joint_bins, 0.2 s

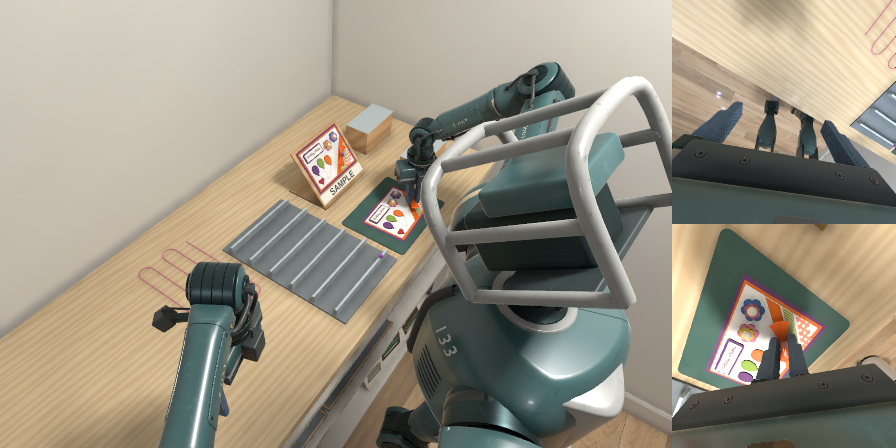R joints 24 113 -66 102 -71 49 -132, 234 -585 26, 0 2 -100, -88 -48 -1, 12. L joints 101 35 -83 109 -77 100 -104, 402 110 229, 0 0 -100, 0 -100 0, 110. Torso joints 421. Base. Camera 173 421 920, 18 -68 -71, -96 -29 2

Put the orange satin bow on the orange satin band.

127 124 127 125 126 126 129 22 128 128 128 128 128 128 128 255 128 128 128 128
